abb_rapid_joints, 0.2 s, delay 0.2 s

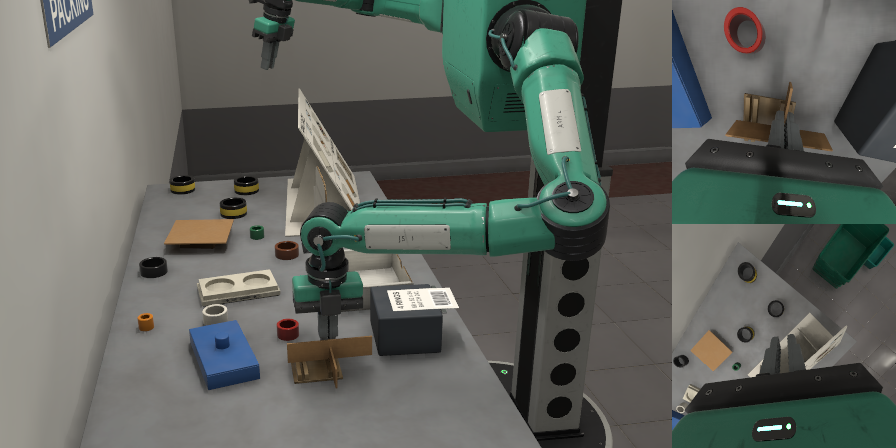R joints 92 66 -81 115 79 -99 86, 550 -382 1152, 20 -18 -96, -64 -77 0, 12. L joints 12 60 -24 99 59 -85 -68, 485 483 834, 1 0 -100, -100 -4 -1, 2. Torso joints 722. Base. Camera 579 1564 1494, -9 -92 -38, -99 11 -2
T_ROB_R: MoveAbsJ [92.2,66.2,-81.3,114.6,79.4,-98.8,86.0], vmax, fine, tool0;
T_ROB_R: g_MoveTo 11.6;
T_ROB_L: MoveAbsJ [11.5,60.1,-24.0,99.4,59.1,-84.8,-67.5], vmax, fine, tool0;
T_ROB_L: g_MoveTo 2.0;
Set_torso [722.2];
Set_base [0.0,0.0,0.0];

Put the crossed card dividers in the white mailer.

T_ROB_L: MoveAbsJ [12.2,61.9,-22.6,101.5,61.5,-86.8,-66.8], vmax, fine, tool0;
T_ROB_L: g_MoveTo 0.0;
